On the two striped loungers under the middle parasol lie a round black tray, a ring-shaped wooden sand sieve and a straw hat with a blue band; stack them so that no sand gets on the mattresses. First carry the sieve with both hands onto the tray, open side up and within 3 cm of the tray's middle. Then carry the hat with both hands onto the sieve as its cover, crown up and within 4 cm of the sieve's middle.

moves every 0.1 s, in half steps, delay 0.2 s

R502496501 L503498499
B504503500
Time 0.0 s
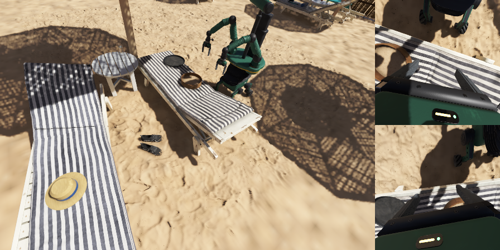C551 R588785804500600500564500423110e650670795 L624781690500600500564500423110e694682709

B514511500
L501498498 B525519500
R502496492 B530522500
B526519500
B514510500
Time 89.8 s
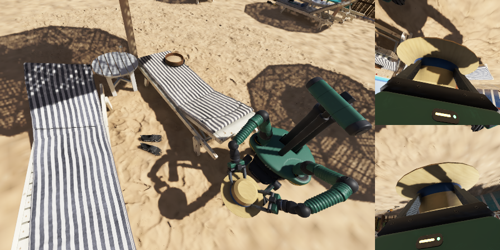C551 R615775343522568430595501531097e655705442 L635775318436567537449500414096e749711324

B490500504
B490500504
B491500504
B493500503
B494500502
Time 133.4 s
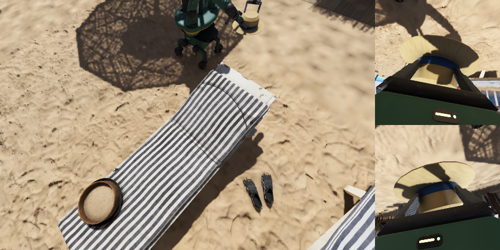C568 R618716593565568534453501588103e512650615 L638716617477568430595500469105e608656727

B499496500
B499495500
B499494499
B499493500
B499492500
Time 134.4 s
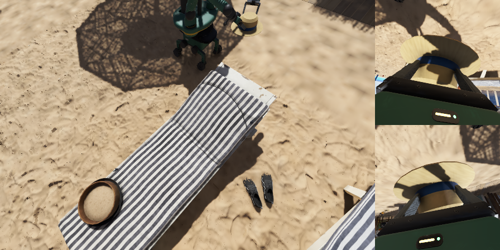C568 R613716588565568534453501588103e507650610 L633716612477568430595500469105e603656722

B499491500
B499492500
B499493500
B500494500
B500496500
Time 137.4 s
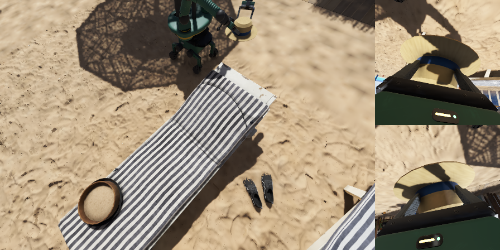C568 R598716574565568534453501588103e493650596 L618716598477568430595500469105e589656708

B499494500
B499492500
B499491500
B499491500
B499490500
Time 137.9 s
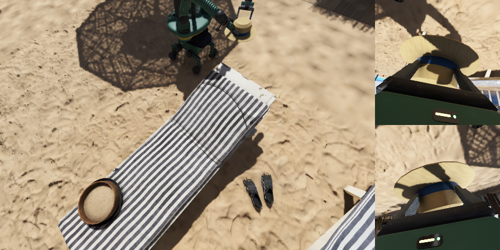C568 R596716572565568534453501588103e490650593 L616716595477568430595500469105e586656706

B499490500
B499490500
B499491499
B499491499
B500492500
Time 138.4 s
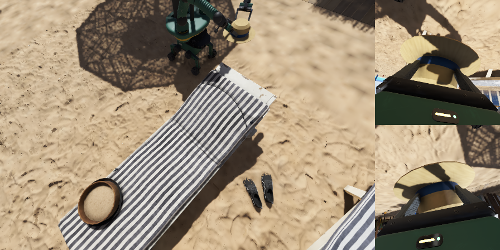C568 R592716568565568534453501588103e486650590 L612716591477568430595500469105e582656702

B500493500
B499495500
B499496500
hold
hold
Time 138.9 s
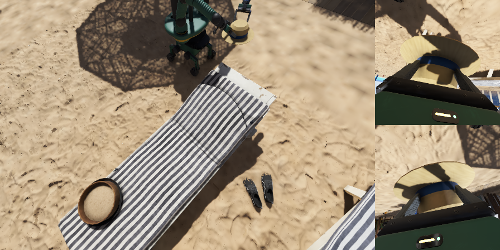C568 R589716565566567534453501588103e483650587 L609716589477568430595500469105e579656699

B500499500
B500497500
B500496500
B499495500
B499493500
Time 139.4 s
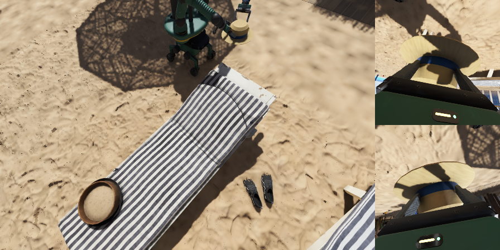C568 R588716564565568534453501588103e483650586 L608716588477568430595500469105e579656698

B499492500
B499491500
B499491500
B499490500
B499490500
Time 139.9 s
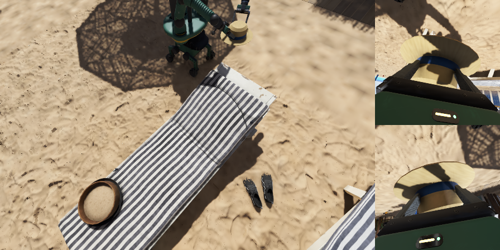C568 R585716561565568534453501588103e479650583 L605716585477568430595500469105e575656695

B499490500
B499491500
B499492500
B500492500
B500493500
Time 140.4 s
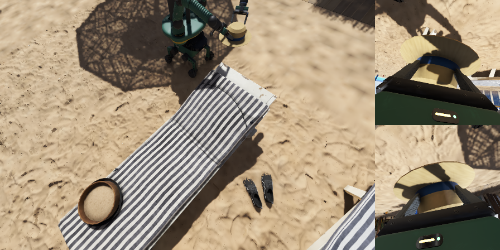C568 R581716557566568534453501588103e476650579 L601716581477568430595500469105e572656692

B499495500
B499496500
hold
hold
B500499500
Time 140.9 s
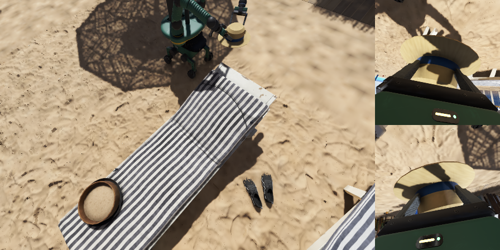C568 R579716555566568534453501588103e474650578 L599716579477568430595499469105e570656690

B500497500
B500496500
B499494500
B499493500
B499492500
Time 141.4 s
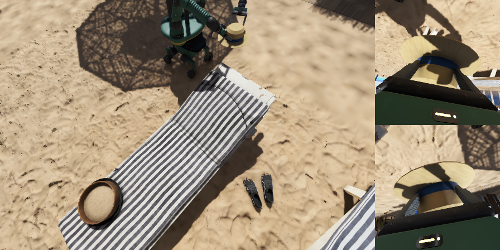C568 R578716554565568534453501588103e472650576 L598716578477568430595500469105e568656688

B499491500
B499491500
B499491500
B499490500
B499490500
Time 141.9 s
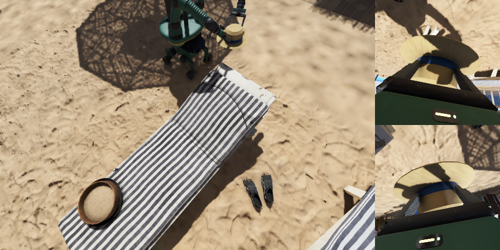C568 R575716551566568534453501588103e469650573 L595716575477568430595500469105e565656685

B499491500
B499491500
B500492500
B500493500
B499495499
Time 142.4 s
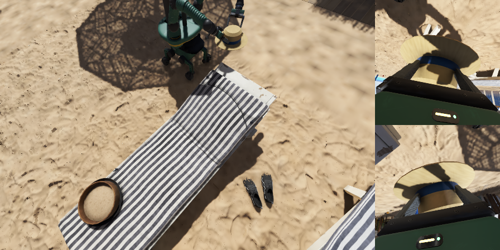C568 R571716547566568534453501588103e465650569 L591716571477568430595500469105e561656681

B499497499
B500498500
hold
B500499500
B500497500
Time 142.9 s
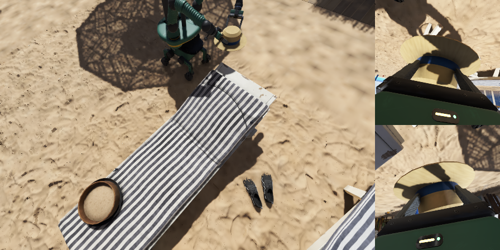C568 R569716546566568534453501589103e464650568 L589716569477568430595500468105e560656680

B499496500
B499494500
B499493500
B499492500
B499491500
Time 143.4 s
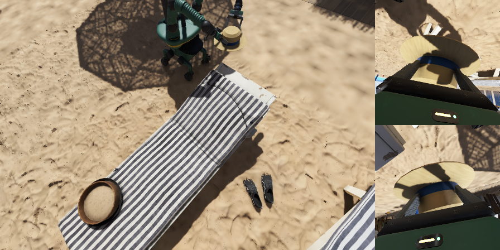C568 R568716544566568534453501589103e462650566 L588716568477567430595500468105e558656678

B499491500
B499490500
B499490500
B499490500
B499491500
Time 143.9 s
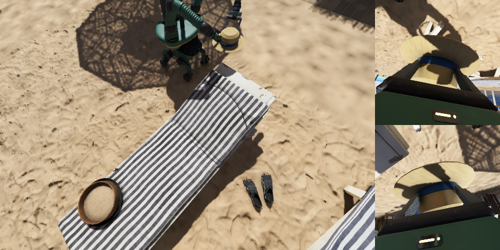C568 R564716541566568534453501589103e458650563 L584716564477568430595500468105e554656675

B500492500
B500493500
B499493500
B499495500
B500496500
